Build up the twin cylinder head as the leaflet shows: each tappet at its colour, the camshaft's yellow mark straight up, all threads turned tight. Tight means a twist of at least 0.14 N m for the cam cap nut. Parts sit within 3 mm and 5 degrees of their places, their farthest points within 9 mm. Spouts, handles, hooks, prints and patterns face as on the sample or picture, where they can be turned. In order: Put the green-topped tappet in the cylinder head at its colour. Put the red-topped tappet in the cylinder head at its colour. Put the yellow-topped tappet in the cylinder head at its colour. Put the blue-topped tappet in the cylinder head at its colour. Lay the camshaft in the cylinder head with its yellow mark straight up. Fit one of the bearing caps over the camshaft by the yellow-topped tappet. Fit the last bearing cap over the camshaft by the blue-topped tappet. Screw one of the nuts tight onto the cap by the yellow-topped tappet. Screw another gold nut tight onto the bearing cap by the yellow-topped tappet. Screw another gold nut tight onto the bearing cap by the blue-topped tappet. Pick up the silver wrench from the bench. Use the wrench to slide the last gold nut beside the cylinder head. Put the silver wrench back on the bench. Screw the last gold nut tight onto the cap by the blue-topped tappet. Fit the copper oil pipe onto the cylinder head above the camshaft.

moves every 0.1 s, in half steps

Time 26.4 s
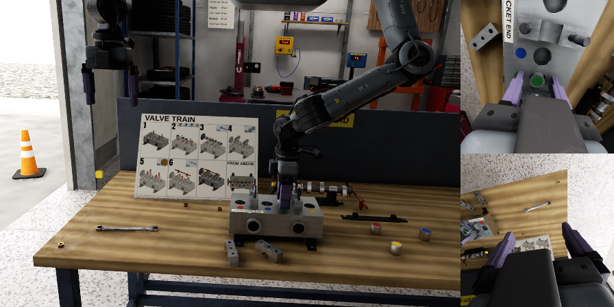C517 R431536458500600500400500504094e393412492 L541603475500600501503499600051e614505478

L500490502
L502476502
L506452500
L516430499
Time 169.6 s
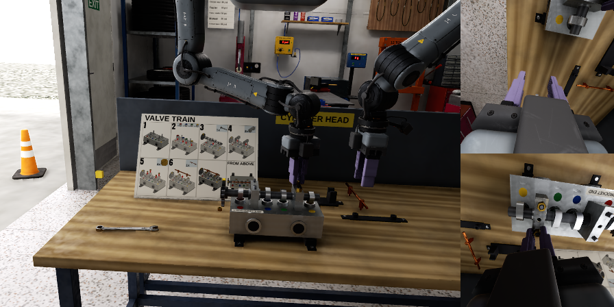C517 R551590481500600500404500472016e472516521 L588578456500600500504500600046e646460454

R500500500500500500500
hold
hold
hold
R498492500500494500500
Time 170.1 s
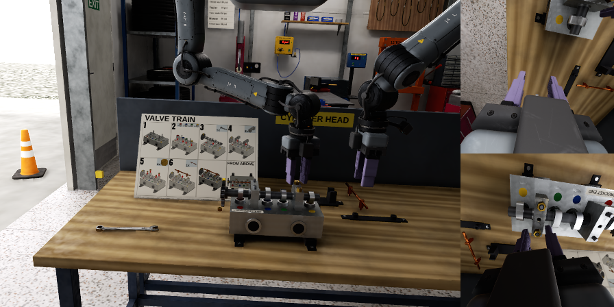C517 R551590481500600500404500472032e472516521 L588578456500600500504500600046e646460454

R492480502500484500500
R480470509500460500500
R471464513500436500500
R461470518500416500500
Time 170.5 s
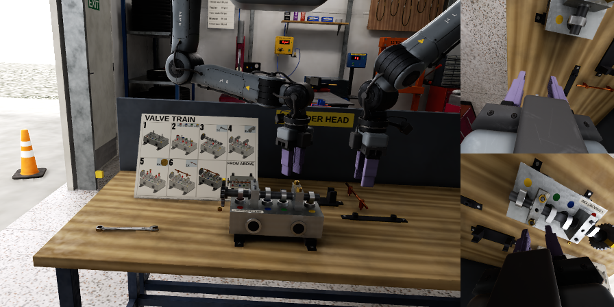C517 R546583483500600499421500438032e466516522 L588578456499600500504500600046e646460454

R455480520502402500500
R453490522502398500500
R453496520500398500500
R451502520500396500500
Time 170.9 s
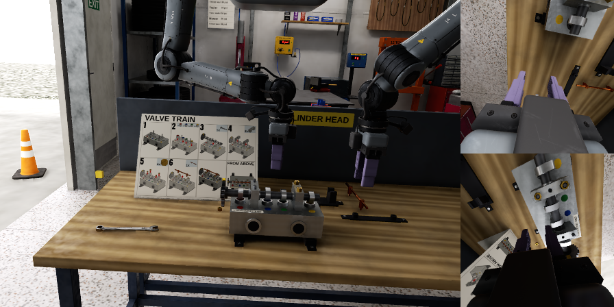C517 R535581488500600500488500401032e457514527 L588578456499600500504500600046e646460454

R451508520500396502500
R453512522500396500500
R455514520500396500500
R453516520500396500500
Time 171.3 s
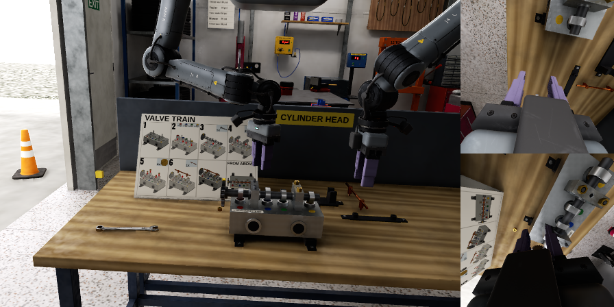C517 R526583492500600500556500417032e448512526 L588578456499600500504500600046e646460454

R453518520500396500500
R453522520500398500500
R453524520502398502500
R453528520502396502500
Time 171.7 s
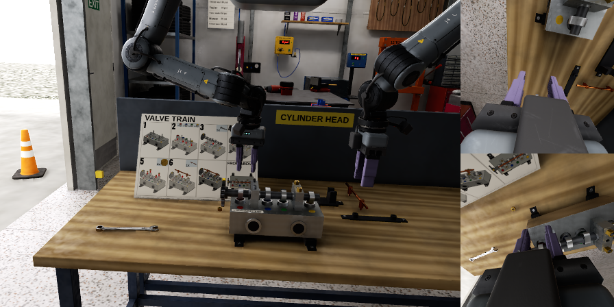C517 R514588497500600500600500492032e437508512 L588578456499600500504500600046e646460454

R455534522502396500500
R451540520500398500500
R451544522500398500500
R453556522502400500500
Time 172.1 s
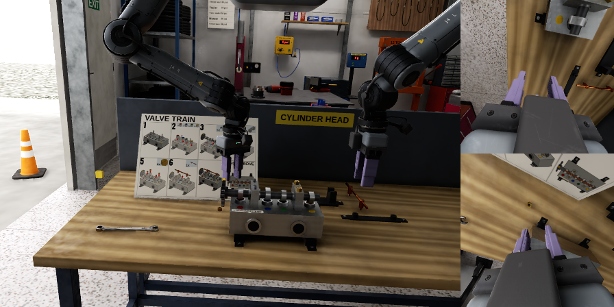C517 R503598502499600499576501565032e430499490 L588578456500600500504500600046e646460454

R457568520502406500500e516478439
R467576515502424500500
R475576513502446500500
R488558506500470498500
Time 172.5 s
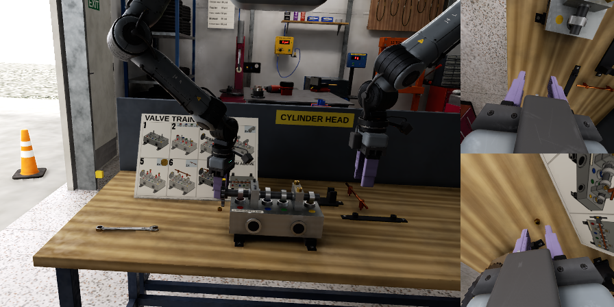C517 R497614505499600500534500594032e436497480 L588578456500600500504500600046e646460454

R496538504500488498500
R498518502
hold
R500500500
hold
R502500500500500500490
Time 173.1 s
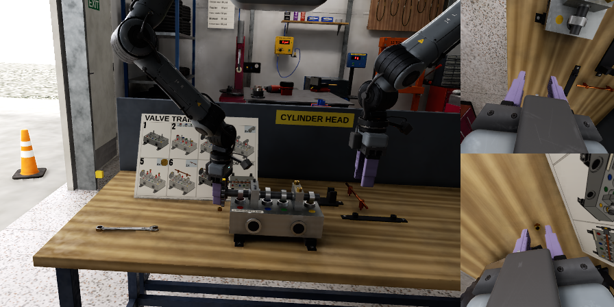C517 R496618505500600500531500595032e439498480 L588578456500600500504500600046e646460454

R502500500
R500502500
R500506500
R500508500
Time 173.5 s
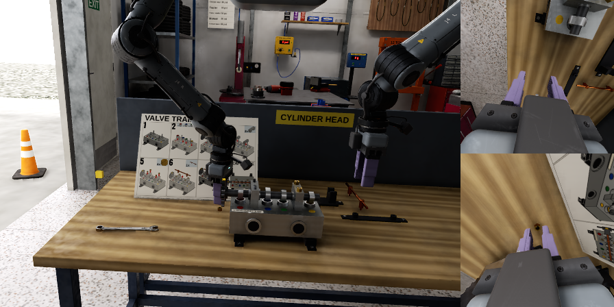C517 R496618505500600500531500595022e439499480 L588578456500600500504500600046e646460454

R502508502500502500500
R500510500
R500514500
R500516500
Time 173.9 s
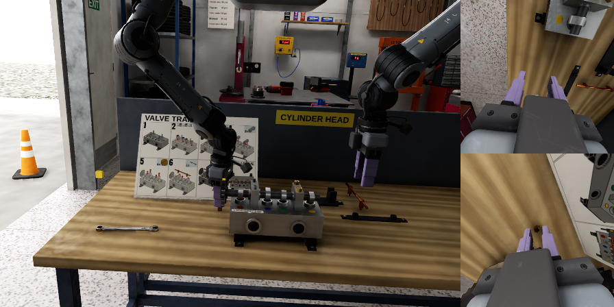C517 R497621505500600500532500595022e441500480 L588578456500600500504500600046e646460454

R500518500
R500518498
R500512498
R500506502
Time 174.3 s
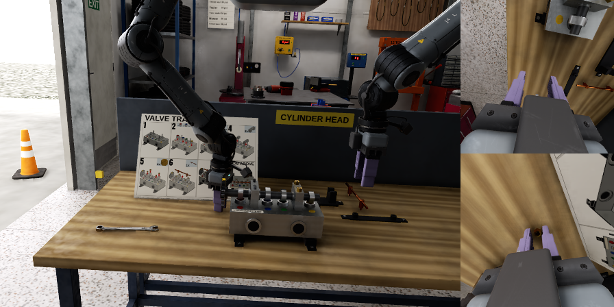C517 R497624505500600500532500595022e443501481 L588578456500600500504500600046e646460454

hold
hold
hold
R500500500500500500478
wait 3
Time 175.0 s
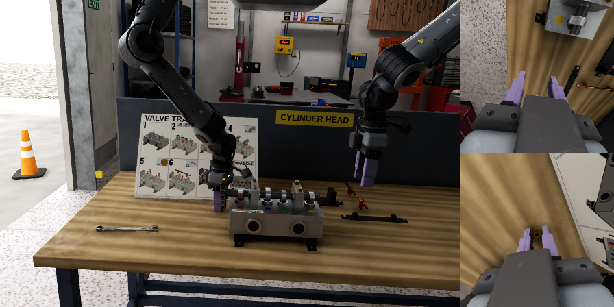C517 R497624505500600500532500595019e443501481 L588578456500600500504500600046e646460454

hold
hold
hold
hold
R500494500
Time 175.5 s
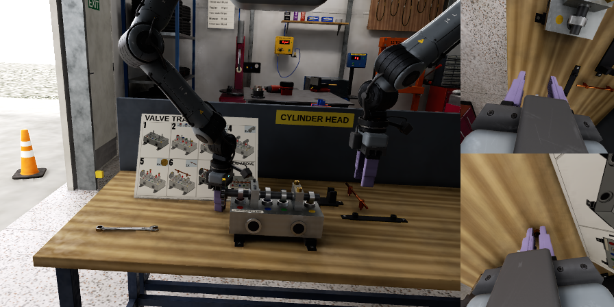C517 R497624505500600500532500595012e443501481 L588578456500600500504500600046e646460454

R500486498
R500468496500498500500
R502444496500496500500
R506424490500490500500
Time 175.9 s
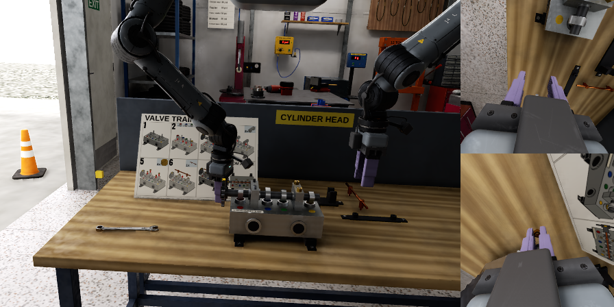C517 R497615504500600500529500596012e439498479 L588578456499600500504500600046e646460454

R509408484500480500500
R517400475500468502500
R525400467500456502500
R532410453500442500500
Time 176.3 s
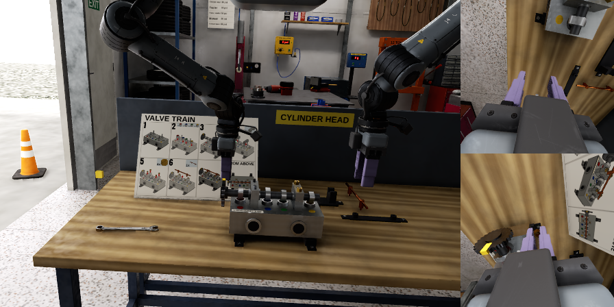C517 R500596499500600500507500600012e435491471 L588578456499600500504500600046e646460454

R540422440500426500500
R545438430500412502500
R551456424500404502500
R553476422500402502500e570456439
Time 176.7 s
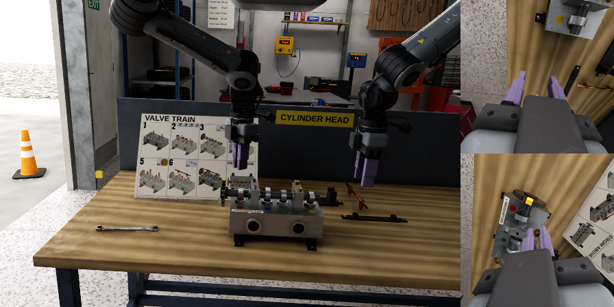C517 R512581482500600500438500579012e447481456 L588578456500600500504500600046e646460454

R551498424500402500500
R543516436500416500500
R532524451500438500500
R521522471500462500500
